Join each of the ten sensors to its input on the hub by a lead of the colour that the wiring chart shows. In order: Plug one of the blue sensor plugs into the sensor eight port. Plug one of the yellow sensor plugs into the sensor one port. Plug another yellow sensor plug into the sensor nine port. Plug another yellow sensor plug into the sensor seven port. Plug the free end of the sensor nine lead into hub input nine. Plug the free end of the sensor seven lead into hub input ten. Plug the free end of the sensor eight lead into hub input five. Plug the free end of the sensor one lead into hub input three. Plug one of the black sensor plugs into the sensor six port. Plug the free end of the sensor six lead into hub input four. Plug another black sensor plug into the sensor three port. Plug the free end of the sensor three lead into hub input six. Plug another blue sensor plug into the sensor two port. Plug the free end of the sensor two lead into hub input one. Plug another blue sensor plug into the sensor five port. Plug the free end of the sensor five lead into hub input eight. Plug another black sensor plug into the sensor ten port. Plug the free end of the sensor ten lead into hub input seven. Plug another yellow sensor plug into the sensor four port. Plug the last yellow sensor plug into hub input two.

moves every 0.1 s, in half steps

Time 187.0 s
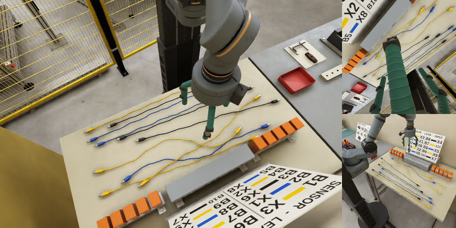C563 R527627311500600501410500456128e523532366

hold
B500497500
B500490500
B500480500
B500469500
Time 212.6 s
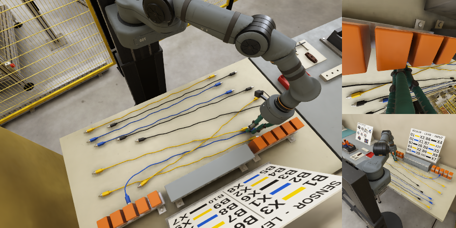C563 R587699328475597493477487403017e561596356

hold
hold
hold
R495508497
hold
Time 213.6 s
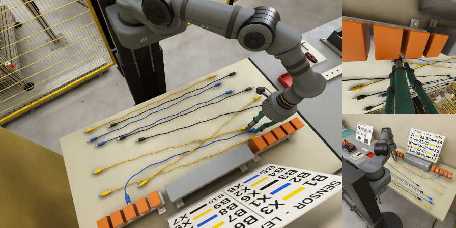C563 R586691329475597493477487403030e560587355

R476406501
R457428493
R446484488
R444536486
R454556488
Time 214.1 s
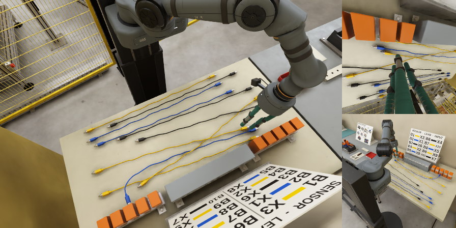C563 R576680327475597493477487403030e553571352

R469548491
R483526498
hold
hold
hold
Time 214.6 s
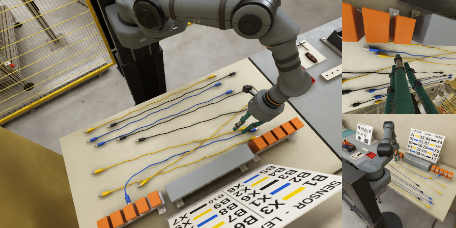C563 R571686326475597493478487403030e552574350

R523514503500500500497
R546526506500498500500
R559536509
R559540509
R544540506498496498500
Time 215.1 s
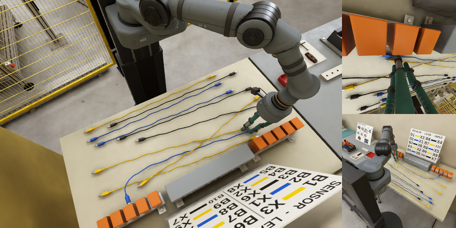C563 R583694328474596493478487403027e559587354

R528538504
R513530501
R506520499
hold
R497512497500500500482
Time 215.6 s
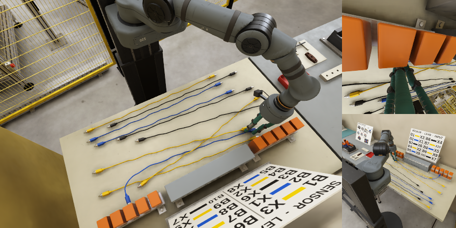C563 R587699329475597492480487403026e561595356

hold
hold
hold
hold
hold
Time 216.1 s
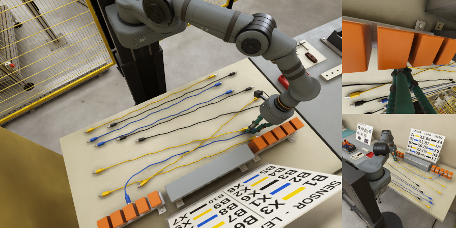C563 R587699328476597492480487403013e561595356

hold
hold
R494512501500500502517
hold
hold
hold
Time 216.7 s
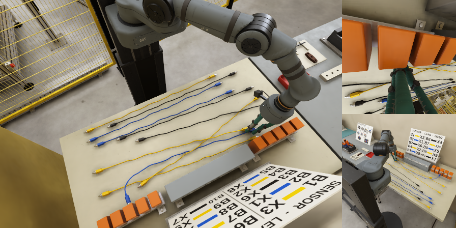C563 R587699329476597492480487403025e561595356

hold
hold
hold
hold
R496486499
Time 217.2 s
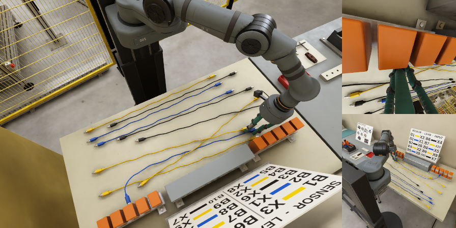C563 R587699329476597492480487403028e561596356

R494460499
R496424501
R491402504
R476404501e474414495
R459428493e463426490
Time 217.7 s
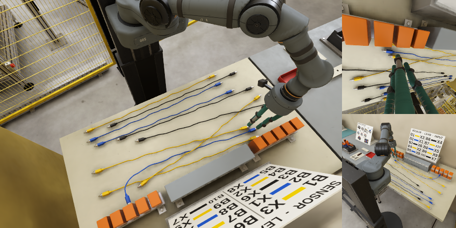C563 R584680329476597491480487403030e557576355

R446484486e467464481
R443536484
R454556488
R470548492
R485526497
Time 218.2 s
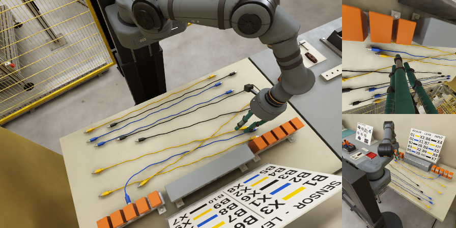C563 R572686325475597492480487403030e551574351

R494508499
hold
hold
R523512503500498500500
R545526508
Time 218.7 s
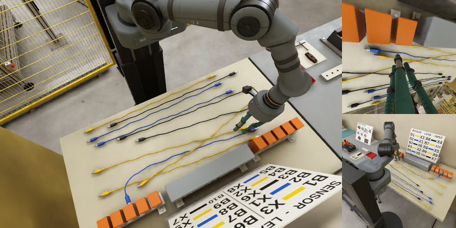C563 R573687325476597492480487403030e552576351

R558536514500496500500
R560540511500494500500
R545540508
R526538505500496498500
R513530501
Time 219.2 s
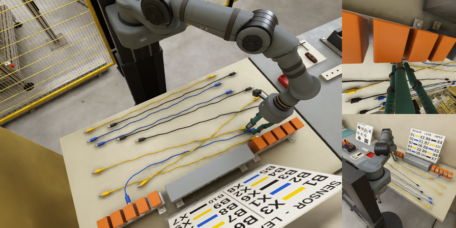C563 R586698328475596492484488402030e560593355

R506518499
R502516498498500498480
R499514496498500500500
hold
hold
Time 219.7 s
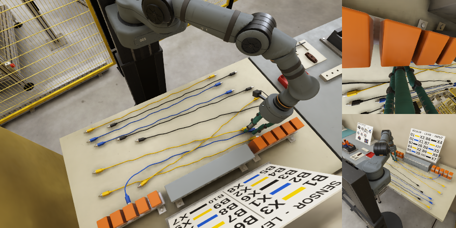C563 R587699329476597492484488402028e561595356

hold
hold
R494512499
hold
hold
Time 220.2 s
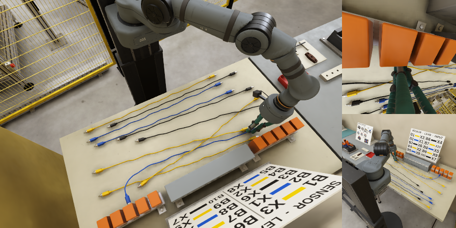C563 R587699328476597491484487402011e560594356

hold
R494514499500500502519
hold
hold
hold
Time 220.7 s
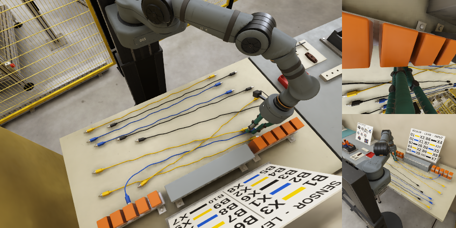C563 R587699328476597491484487402021e561595356

hold
hold
hold
hold
R493486497
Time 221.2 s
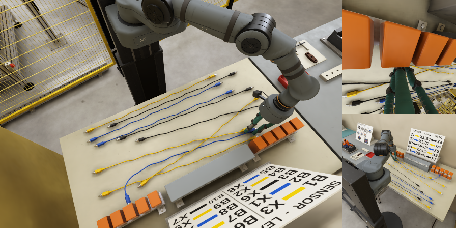C563 R587699329476597491484487402028e561595356

R492460500
R496424501
R491402504
R475404499
R459428493
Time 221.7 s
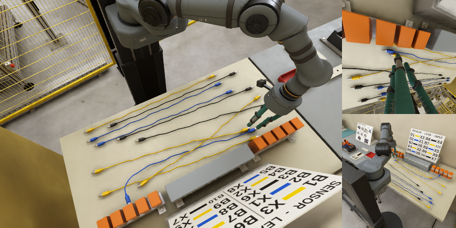C563 R584680329476597490485487402031e557575356

R447484483
R445536482
R454556486
R469548491
R485526495
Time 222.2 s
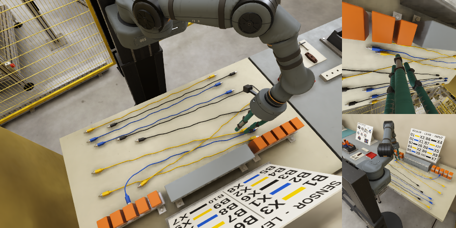C563 R572686325475597491484487402031e552574351

hold
R500500500
hold
R504502501500500500497
R521512503
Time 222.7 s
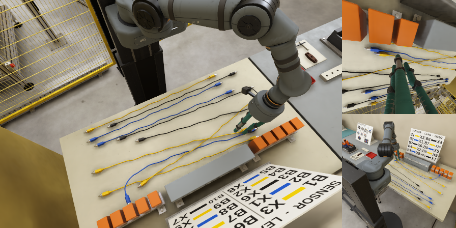C563 R572687325476597491484487402028e552574350

R541524509500498500500
R556536512500494500500
R558540512
R543542509500496498500
R526538505500496498500
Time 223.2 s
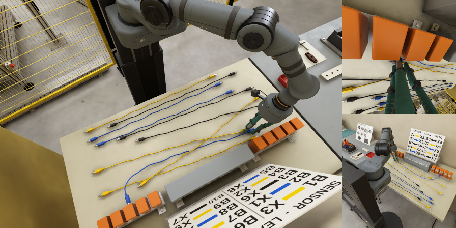C563 R585697328475597491488488402028e559589355

R511528502
R506518501
R502516498
R501514496500500500482
hold
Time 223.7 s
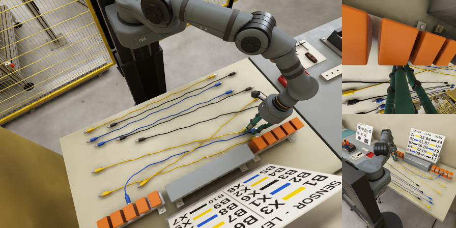C563 R586699328476597491488488401026e560594356

hold
hold
hold
R492514502
hold
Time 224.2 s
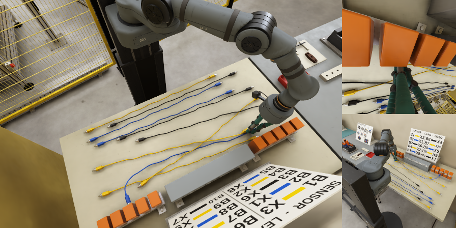C563 R587699328477597490488487402011e560594356

R492514502500500502497
hold
hold
hold
R493514497
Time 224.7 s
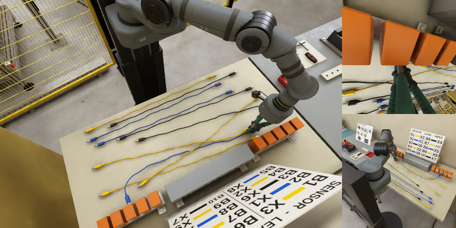C563 R587699328477597490488487401007e560593356

hold
hold
R492514500500500502523
hold
hold
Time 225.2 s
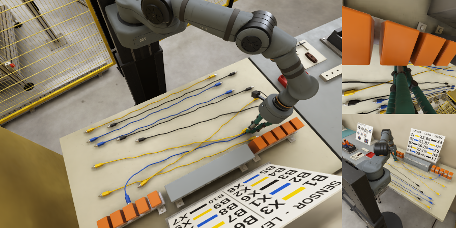C563 R587699328477597490488487401014e560593356

hold
hold
hold
R496512499
hold
